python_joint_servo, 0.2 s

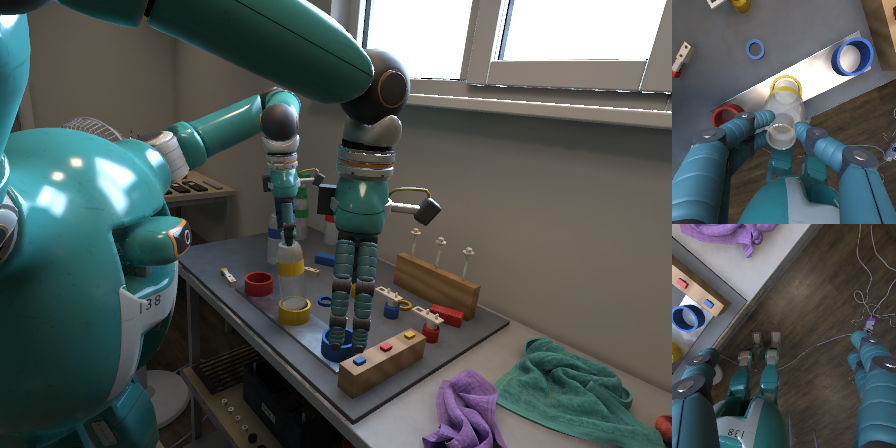R joints 150 55 -137 90 -38 72 -57, 477 -200 285, 0 0 -100, 0 -100 0, 126, tips 0 -75 146, 12 74 147, -12 74 147. L joints 114 74 -80 132 -73 87 7, 338 174 219, 11 6 -99, 26 -96 -3, 18, tips 0 17 145, 12 -17 146, -12 -18 146. Torso joints 475. Base. Camera 470 -616 510, -4 95 -31, 99 7 8
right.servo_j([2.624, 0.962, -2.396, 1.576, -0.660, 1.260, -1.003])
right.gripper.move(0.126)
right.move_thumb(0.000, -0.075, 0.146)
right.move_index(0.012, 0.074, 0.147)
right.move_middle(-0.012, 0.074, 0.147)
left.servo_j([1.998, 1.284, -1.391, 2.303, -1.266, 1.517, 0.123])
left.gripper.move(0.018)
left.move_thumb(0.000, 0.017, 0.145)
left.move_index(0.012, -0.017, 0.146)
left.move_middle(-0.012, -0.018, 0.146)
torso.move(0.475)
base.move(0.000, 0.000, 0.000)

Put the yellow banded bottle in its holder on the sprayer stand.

left.servo_j([1.988, 1.280, -1.395, 2.300, -1.275, 1.512, 0.122])
left.gripper.move(0.003)
left.move_thumb(0.000, 0.006, 0.140)
left.move_index(0.012, -0.008, 0.143)
left.move_middle(-0.012, -0.008, 0.143)
